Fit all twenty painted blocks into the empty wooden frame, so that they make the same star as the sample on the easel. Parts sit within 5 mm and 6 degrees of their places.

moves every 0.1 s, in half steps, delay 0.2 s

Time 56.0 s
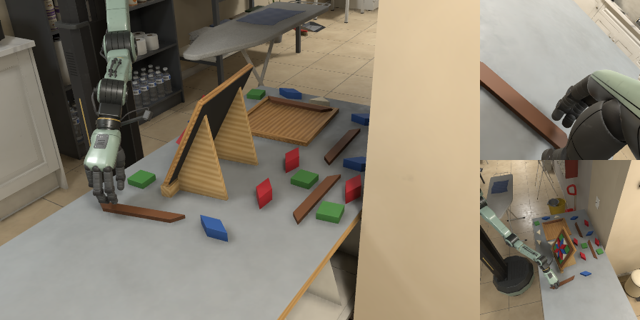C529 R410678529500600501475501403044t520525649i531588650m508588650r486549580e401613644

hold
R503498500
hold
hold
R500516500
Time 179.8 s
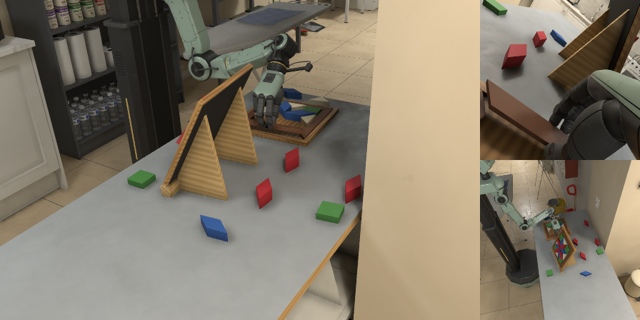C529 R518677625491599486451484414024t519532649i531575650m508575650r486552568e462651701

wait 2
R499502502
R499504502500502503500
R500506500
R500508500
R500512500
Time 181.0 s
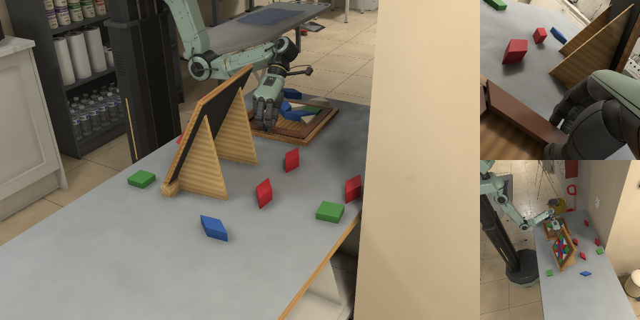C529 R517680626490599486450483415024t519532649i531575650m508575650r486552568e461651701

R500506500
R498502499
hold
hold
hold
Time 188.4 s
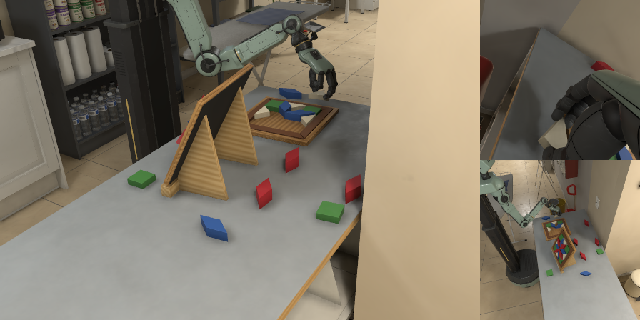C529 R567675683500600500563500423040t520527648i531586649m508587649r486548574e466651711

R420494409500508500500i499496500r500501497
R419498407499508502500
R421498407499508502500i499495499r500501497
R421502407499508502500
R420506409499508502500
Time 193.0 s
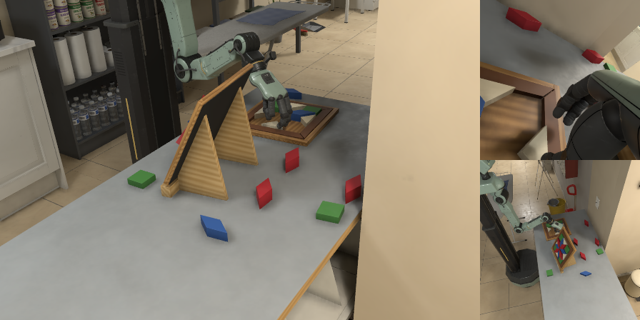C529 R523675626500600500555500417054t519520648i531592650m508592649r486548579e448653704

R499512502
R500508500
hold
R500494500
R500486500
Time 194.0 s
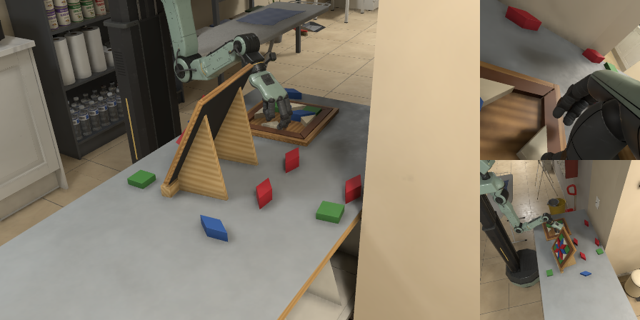C529 R523676625500600500555500417054t519520648i531592650m508592649r486548579e447653704

R459464505500506500500t500495500i500506500m500506500
R433458508500512500500t500491500i500509500m500509500
R412456512500520500500
R396456514502526501500
R388456515502532501500
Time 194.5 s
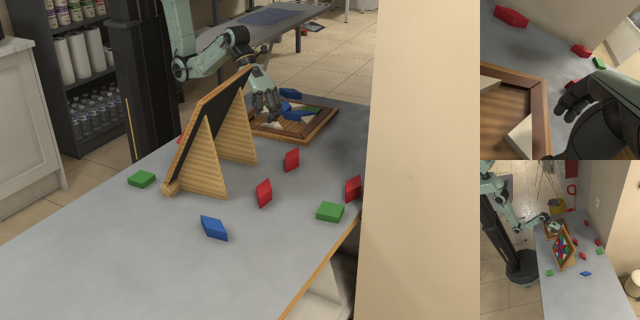C529 R511668627501600500549499413066t519514648i531599650m508599649r486548579e445654707

R386460511502538501500
R385464505500546503500
R386472490502554504500
R387480472502556504500
R398496445500552503500
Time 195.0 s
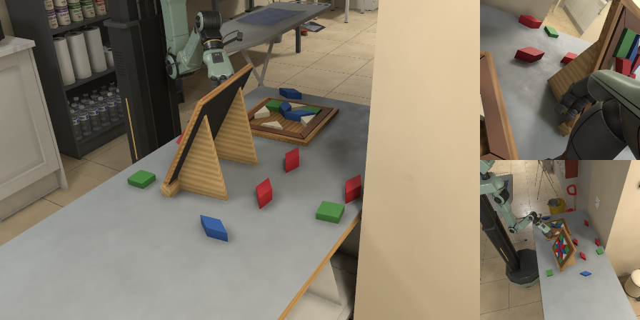C529 R481657629501600500515499401072t519511648i531601650m508601649r486548579e437654716

R409510422500544503500
R420518409500534503500
R429524401500528503500
R434528399499522504500
R436530399497518503500
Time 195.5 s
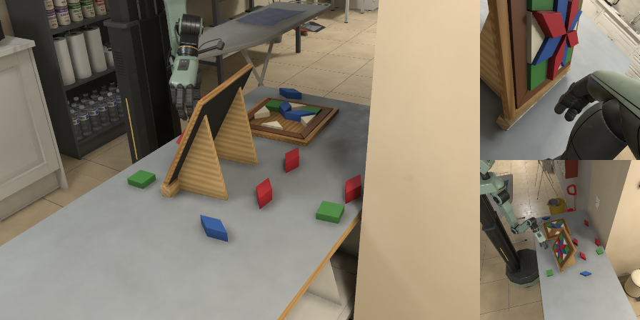C529 R455658611501600501474501403072t519511648i531601650m508601649r486548579e440654708

R436532399496516502500
R436534399497514503500
R436534399499514502500
R438534400497516500500
R441534403496516502500
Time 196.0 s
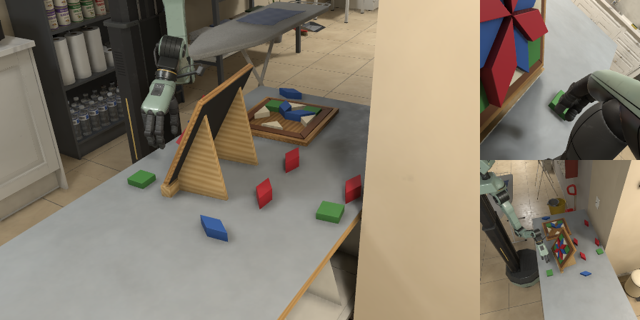C529 R437667584500600502459502409072t519511648i531601650m508601649r486548579e441651690

R446534412496514502500
R457530430496510502500
R470526449496508502500
R485516471
hold
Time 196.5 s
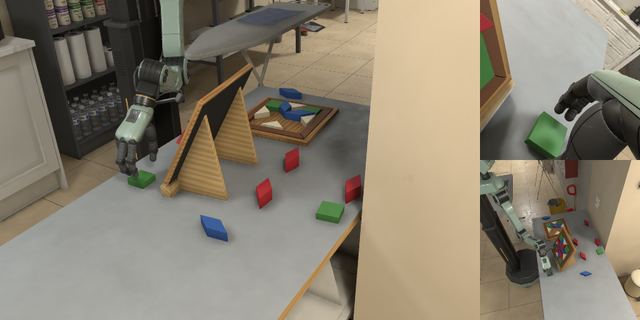C529 R422676561500600501448501415072t519511648i531601650m508602649r486548579e437645672

hold
hold
hold
hold
R500518500
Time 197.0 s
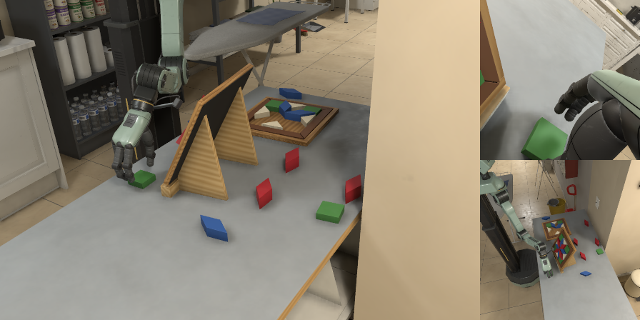C529 R421677559500600500447500415072t519511648i531601650m508602649r486548579e437644670

R500534503
R500528503500502500500
R500512500
R501504498500500500500
R500502500
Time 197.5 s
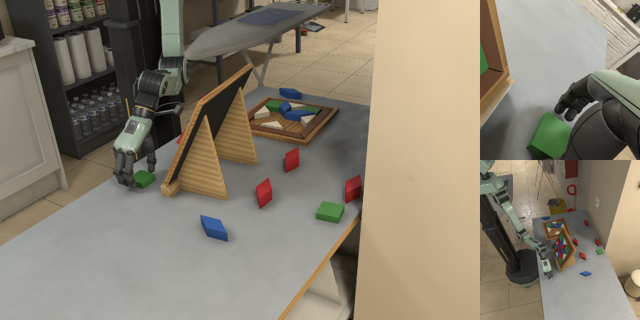C529 R421683559500600500446500416072t519511648i531601650m508602649r486548579e437645671

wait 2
Rt500505500i500496500m500497500
Rt500507500i500494500m500495500
hold
Rt500505500i500495500m500495500
Rt500504500i500495500m500495500
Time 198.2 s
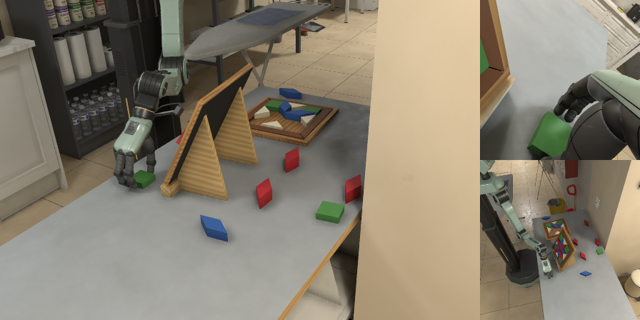C529 R421683559500600500447500415063t519515648i531597650m508598649r486548579e437645671

Ri500495500
Rt500499500i500499500m500496500
Rt500501500m501500500
Rt500505500i499499500m500499500r500500499
Rt501510500i499496500m500498500r500500496
Rt501511499i499495500m500496499
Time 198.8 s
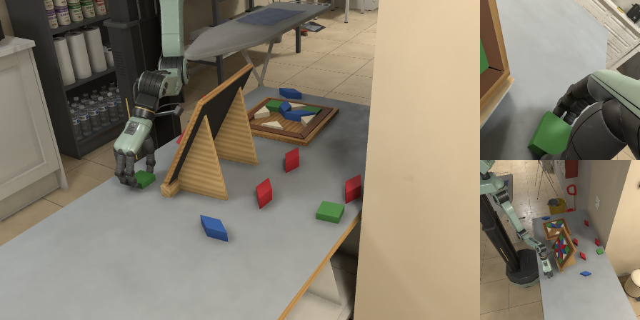C529 R421683559500600500447500415056t519517649i531593650m508593650r486548579e437645671

Rt501509499r500500496
R502488504t500510499i500493499m500494499r500500497
R507466514500498500500r500500497
R517452538500496500500r500501497
R531450571500492500500
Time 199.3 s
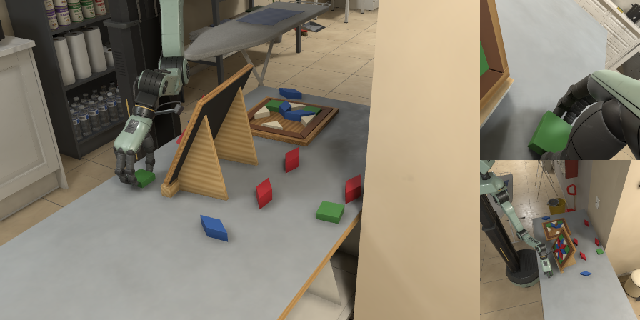C529 R421681560500600500447500415053t520520649i531592650m508593650r486549574e437645671

R542454596500486500500r500501497
R548460607503482500500
R552464609503480500500t501511498r500501497
R554466609503476500500
R558466607503472500500
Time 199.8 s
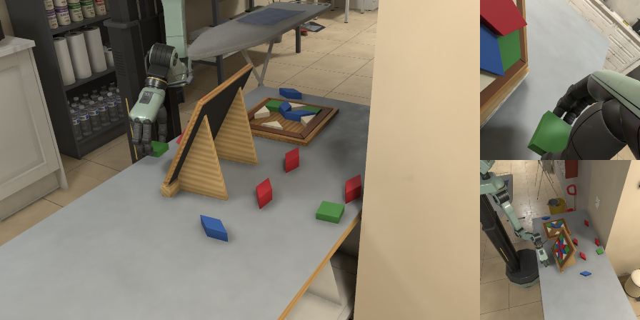C529 R432668582499600499457499410053t519519649i531592650m508592650r486550570e439650686

R563468606504468498500t501511499r500501499
R569470601504460498500
R577472594503454500500
R588476588503448500500
R600480577504440498500
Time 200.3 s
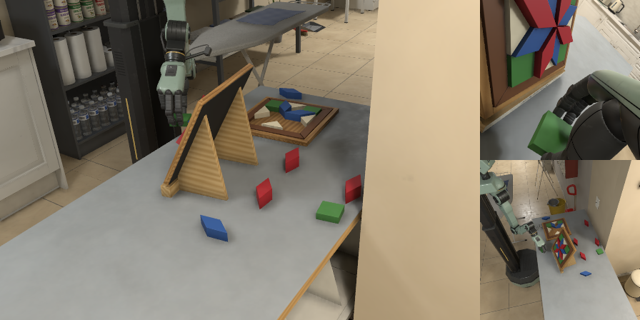C529 R449659611499600499487499401053t519520649i531592650m508592650r486551568e439654708

R610488562504436498500
R617496544503436497500
R623504528503438497500
R626512515503442497500
R627520508503450497500
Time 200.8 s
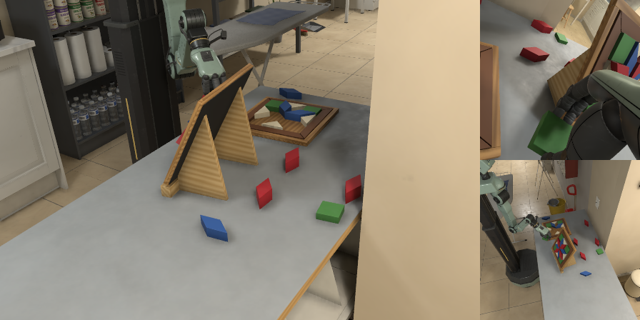C529 R479655628499600499542500409053t519520649i531592650m508592650r486551567e438654715

R625524501503458497500
R624528495500462497500
R624534493500466497500
R621538493501472496500
R613542494501476496500
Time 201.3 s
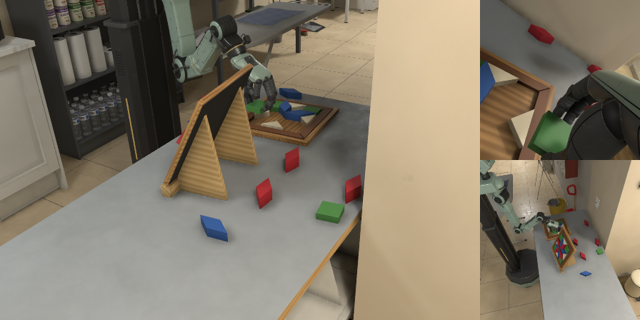C529 R513662628498600500576501435053t519520649i531592650m508592650r486551567e446653703

R595544496498482496500
R569544499498488496500
R540532500
R517514499500498497500
hold
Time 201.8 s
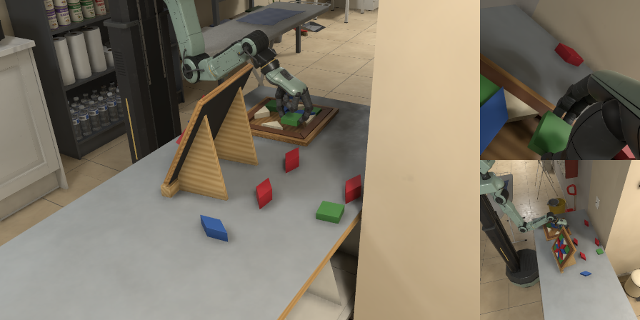C529 R538673627499600500586501450053t519520649i531592650m508592650r486551567e456651695

hold
hold
R498506499
R498510499497502500500
R497514500
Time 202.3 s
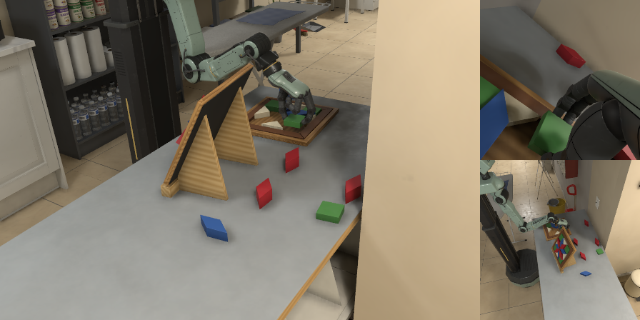C529 R539674627500600500587500450053t519520649i531592650m508592650r486551567e456651695

R499514502
R500514500
R501514498
R501510498
R500506497
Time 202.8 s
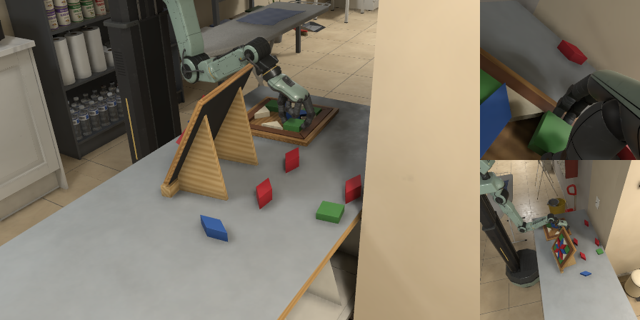C529 R539678627500600499586500449053t519520649i531592650m508592650r486551567e455652696

hold
R500500500
Rt502511499m499495499
hold
Rt502508499i500496500m499496499
Rt500503500i500499500m500499500
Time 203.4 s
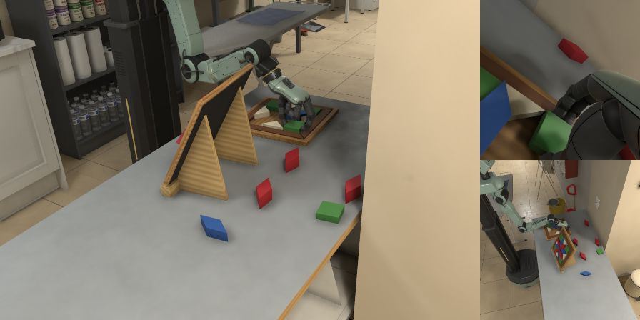C529 R539679626500600499586499449053t520520649i531592650m508592650r486551567e455652697

Rt499500500i500501500m501500500
Rt499499500m501501500
Ri500501500m500501500
Rt500499500i500501500m500502500
Rt500497500i500503500m500503500
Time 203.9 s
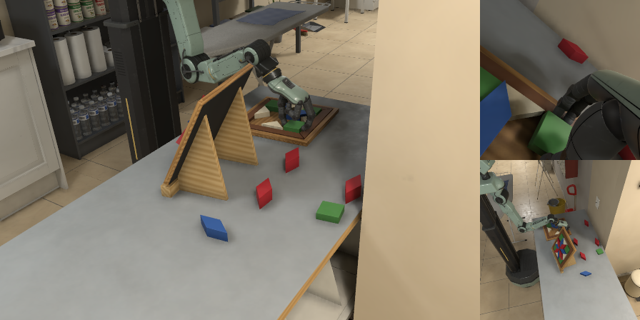C529 R539679626500600499586499449056t520518649i531593650m508593650r486551567e455652697

Rt500494500i500505500m500505500r500499503
Rt500496500r500497507
Rr500497508
Rr500498508
Rr500500505
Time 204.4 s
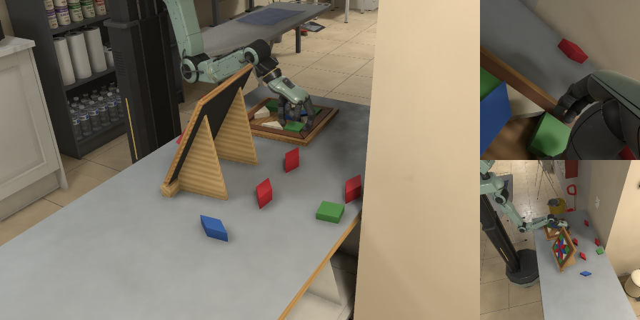C529 R539679626500600499586499449065t520513649i531598650m508598650r486550570e455652697

Rr500500504
hold
hold
R503474500t500504500i500496500m500496500
R514452496497496503500t500505500i500495500m500495500
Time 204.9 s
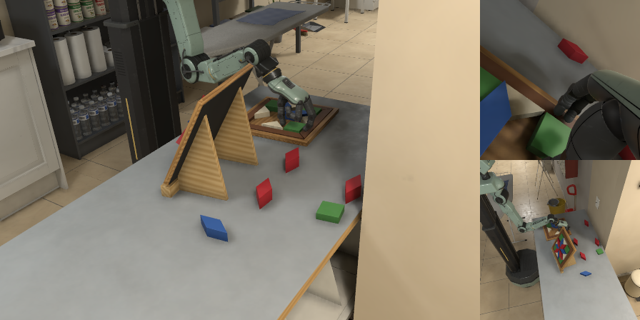C529 R539679626500600499586499449066t520513649i531598650m508599650r486548580e455652697

R550454482486488507500t500505500i500495500m500495500
R588470470477482512500t500504500i500495500m500495500
R609482464469478515500t500504500
R616488462464476514500t500499500i500499500m500499500
R616494462464474511500t500504500i499498500m500498500r500500499
